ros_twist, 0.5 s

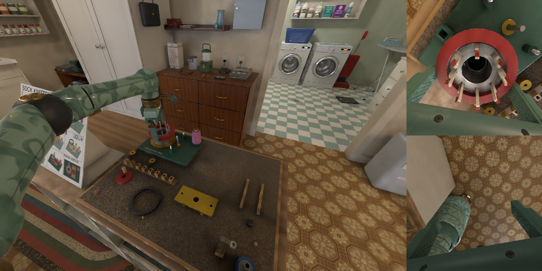R 402 -363 232, -1 0 -100, 0 -100 0, 110. L 609 436 87, 0 0 -100, -87 -49 0, 109. Base. Camera 197 36 469, 73 33 -60, 41 -91 0

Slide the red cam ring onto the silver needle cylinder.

right_twist: {linear: {x: 0.000, y: 0.000, z: 0.000}, angular: {x: 0.00, y: 0.00, z: 0.00}}
right_gripper: {position: 0.110}
left_twist: {linear: {x: -0.001, y: 0.001, z: -0.014}, angular: {x: 0.00, y: 0.00, z: 0.00}}
left_gripper: {position: 0.100}
cmd_vel: {linear: {x: 0.000, y: 0.000}, angular: {z: 0.000}}
